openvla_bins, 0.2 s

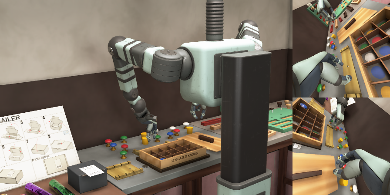R 268 98 1971, 4 98 21, -100 2 7, 13, tips 13 26 104, 20 52 105, 5 52 105, -8 34 55. L 26 192 1832, 2 98 19, -50 17 -85, 23, tips 13 -15 104, 13 -64 105, 5 -37 62, -8 -34 55. Base. Camera 1451, -3 -97 -22

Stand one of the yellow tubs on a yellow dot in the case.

128 128 128 128 128 128 41 128 128 128 128 128 128 128 128 128 128 128 128 118 119 165 130 150 133 72 128 128 128 128 128 128 128 128 128 128 128 128 128 128 128
